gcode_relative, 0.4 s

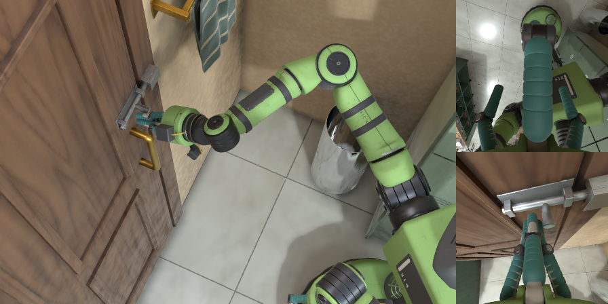R 542 -582 1299, 62 -61 -49, -54 -79 30, 2. L 350 -26 1452, 0 0 -100, 0 -100 0, 102. Camera 598 113 2894, -12 -32 -94, -94 35 0

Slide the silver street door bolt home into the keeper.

T1 G91 G1 X-9.7 Y-9.2 Z0.1 A0.0 B0.0 C0.0 S0.3
T2 G91 G1 X0.0 Y-0.1 Z0.0
